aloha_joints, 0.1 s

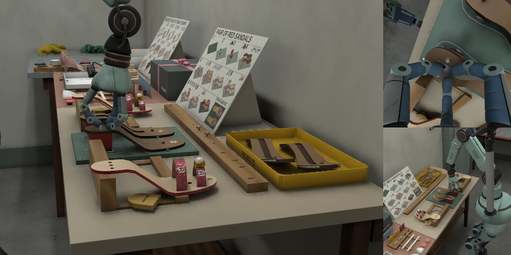R joints 8 28 126 -1 31 -7, 314 -58 70, -21 0 -98, 98 -1 -21, 16, tips 0 -16 133, 14 8 132, -14 8 132. Torso joints 280. Base. Camera 192 -1171 377, 28 92 -27, 96 -28 1
[0.148, 0.482, 2.199, -0.019, 0.537, -0.120, 0.12, 0.000, -0.016, 0.133, 0.014, 0.008, 0.132, -0.014, 0.008, 0.132, 0.280, 0.000, 0.000, 0.000]

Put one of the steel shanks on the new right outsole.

[0.131, 0.480, 2.202, -0.017, 0.535, -0.105, 0.12, 0.000, -0.016, 0.132, 0.014, 0.008, 0.132, -0.014, 0.008, 0.132, 0.280, 0.000, 0.000, 0.000]
